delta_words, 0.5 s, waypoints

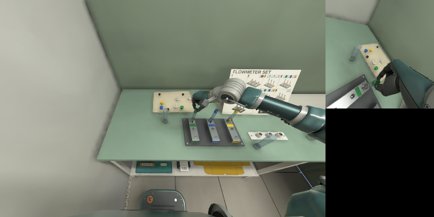R 182 455 380, 1 100 0, -49 0 87, 1, tips 15 35 124, 16 58 126, 6 44 67, -10 41 60, -22 41 54. Base. Camera 1475, 0 77 64, 100 0 0

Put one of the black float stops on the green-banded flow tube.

R up 1 tipaway 0 open 6t500496500i499505500m500499503r500499504l501499503 B500500500
